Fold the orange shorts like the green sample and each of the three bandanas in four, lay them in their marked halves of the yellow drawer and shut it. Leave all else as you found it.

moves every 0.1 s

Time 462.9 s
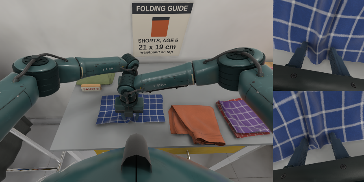C548 R494634327500600501600501498045e562551313 L496635359499600501400499502045e441555313 E500548

hold
R501503500500500499497 L500504500499500499497
hold
R501503500499500500497 L500504499500500500497
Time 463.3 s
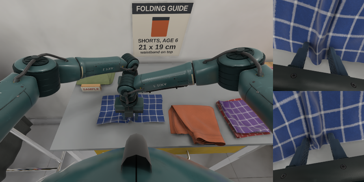C548 R494634327500600501600500498039e562550313 L496635359500600500400500502039e442555313 E500548

hold
R502504500500500499497 L500504500500500500497
hold
R501503500500500499497 L500504500499500500497
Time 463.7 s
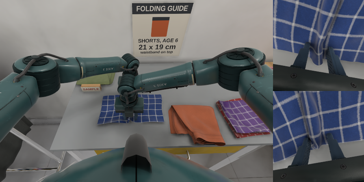C548 R494634327500600501600500498034e563551313 L496635359499600501400499501034e442555313 E500548

hold
R501503500500500500497 L500504499500500499497
hold
R501504500500500499497 L500504499500500500497
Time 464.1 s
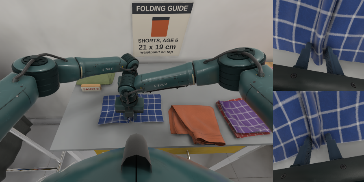C548 R494634327499600501600501498029e563550313 L495635359500600501400500501028e441555313 E500548

hold
R501503500499500499497 L501504500499500500497
hold
R501503500500500500497 L501504499500500500497
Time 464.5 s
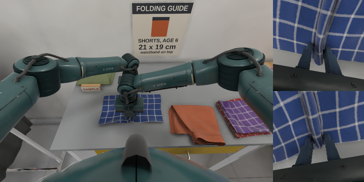C548 R494634327500600500600500498024e562551313 L496635359499600500400499501023e442555313 E500548

hold
R502504500500500499497 L500504499500500500497
hold
R501503500500500500497 L500504500499500499497
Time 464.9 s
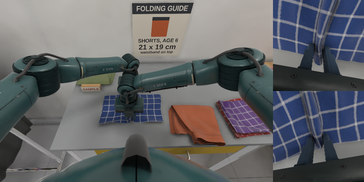C548 R494634327500600501600500498019e562551313 L496635359500600501400499501018e442555313 E500548

hold
R501503500500500499497 L500504500499500500497
hold
R501504500499500500497 L500504499500500500497
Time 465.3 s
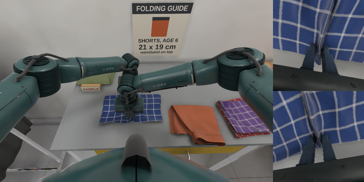C548 R494634327500600501600500498014e562550313 L496635359500600500400500501013e442555313 E500548

hold
R502503500500500499497 L500504500500500500497
hold
R501503499500500500497 L499504499500500500497
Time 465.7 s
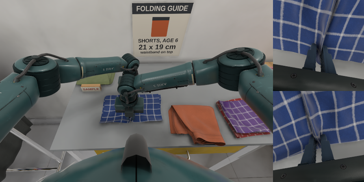C548 R494634327500600501600500498009e562550313 L496635359500600501400500501007e442555313 E500548

hold
hold
R500504500
hold
hold
R501503499
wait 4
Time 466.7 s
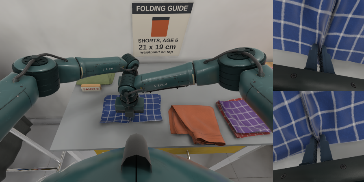C548 R494634327499600501600501498009e563550313 L496635359500600501400500501007e441555313 E500548

R500504500
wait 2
R501504499499499499497 L499504500499500500497
hold
R500504500500500500500
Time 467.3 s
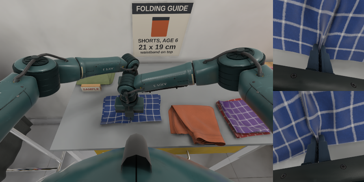C548 R494634327500600500600500499004e562551313 L496635359500600500400500501003e442555313 E500548

R500504500500500500497
L498504500500500501497
R501504499
R501504499500500500504
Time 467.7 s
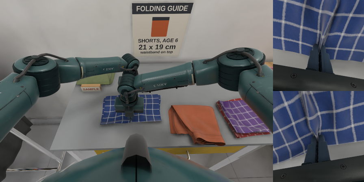C548 R494634328500600501600500498003e562551313 L496635359500600501400500501003e442555313 E500548

L499504500499500500504
hold
L499504500500500500500
hold
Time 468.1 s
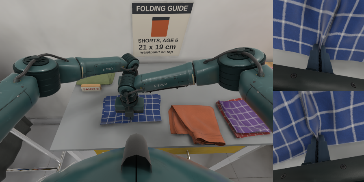C548 R494634327499600501600501498003e563550313 L496635359500600500400500501003e442555313 E500548

hold
R501499499 L499499500
R501493499 L499493500
R500484500 L499484500
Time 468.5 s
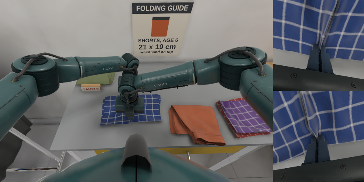C548 R495633327500600501600500498003e563550313 L496634359500600500400500501003e441554312 E500548

R499476500 L500476499
R500473500 L500473499
R500472500 L501472500
R500472500499500499500 L500472500
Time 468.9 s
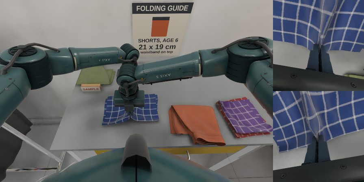C548 R494622327500600501600500498003e565544314 L496623359500600501400500501003e438548313 E500548

R502472500499499498500 L501472500500499499500
R504471500500497497500 L502471500500497497500
R507470501500496497500 L504471500500496497500
R510470501499496496500 L505470500499496496500
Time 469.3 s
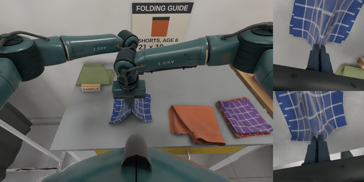C548 R496612327503600501600497501003e566536314 L496612359502600501400502499003e435542314 E500548

R513472500499496496500 L507471500499496496500
R514473500499496496500 L508474501500496496500
R516476500500496496500 L510477501500496497500
R517481500500495495500 L511481501500496496500
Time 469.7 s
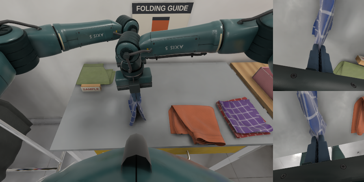C548 R502598327509600500599491508003e570529313 L500600359508600501401508492003e435538314 E500548

R518485501500495495500 L511484501501495495500
R519487501500495494500 L512487501501495494500
R521488502501495493500 L515488501501495493500
R523489502501495493500 L517489502502495493500
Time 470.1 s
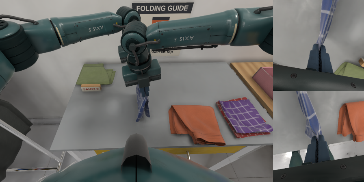C548 R511592328517599502597483516003e574525311 L505593359516599503403517485003e435536314 E500548

R525489502501495494500 L519490502502495494500
R527490503501495494500 L521491502502495494500
R528491503501495493500 L523491502501494494500
R530493504501495493500e515489493 L525493503501494493500
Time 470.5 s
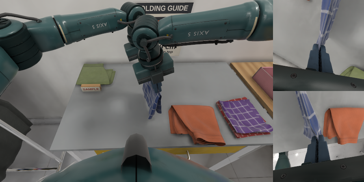C548 R522588329526597506594474523003e580521309 L514589360525597506406526478003e438535314 E500548

R531494504501495493500 L526494502502495493500
R531495504501495494500 L526496502502495494500
R529496504501495494500 L525497502502496495500
R524498503501496495500 L520499502501497496500
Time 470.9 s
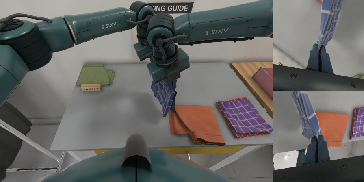C548 R535586331533594510589465529003e587518306 L525587361532594511410534472003e444536314 E500548

R517499502501498496500 L514500502501497497500
R508500501 L507500501500498498500
R503500500
hold
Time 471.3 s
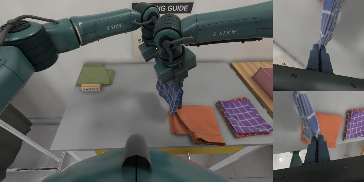C548 R539586332536592511587462530003e590518305 L529587361535593512412537469003e446536314 E500548

hold
hold
hold
hold
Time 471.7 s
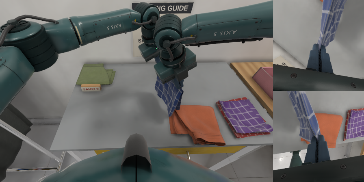C548 R539586332536592511587462530003e590518305 L529587361535593512412537470003e446536314 E500548

hold
hold
hold
hold
